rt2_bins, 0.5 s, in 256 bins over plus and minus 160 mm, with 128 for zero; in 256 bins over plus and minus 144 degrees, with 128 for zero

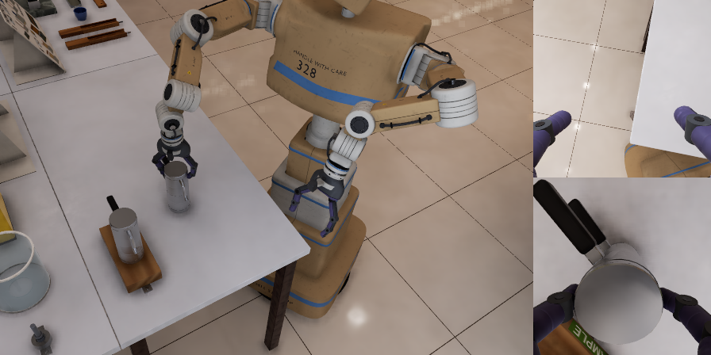R 492 -267 914, -6 -3 -100, -37 93 -1, 61, tips 0 -41 146, 0 36 146. L 481 156 980, 42 -12 -90, -26 -96 0, 92, tips 0 55 146, 0 -54 147. Base. Camera 1222 372 1965, -61 -29 -74, -50 86 7

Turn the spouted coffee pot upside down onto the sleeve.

0 128 128 129 128 128 128 118 128 106 131 128 159 136 128 128 128 128 128 128 67 128 128 128 128 128 128 128 128 128
